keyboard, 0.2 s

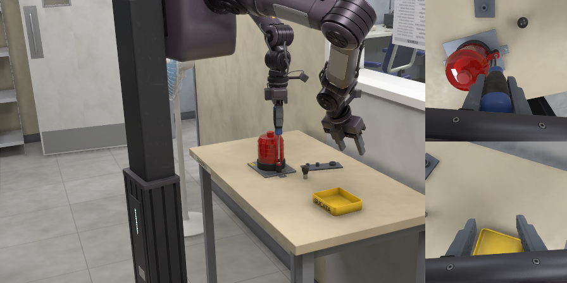R 381 531 1513, 36 86 35, 70 0 -72, 55. L 193 505 1751, -1 100 0, 1 0 -100, 29. Base. Camera 1476, -2 31 95, 100 5 0

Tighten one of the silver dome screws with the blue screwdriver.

L> x29
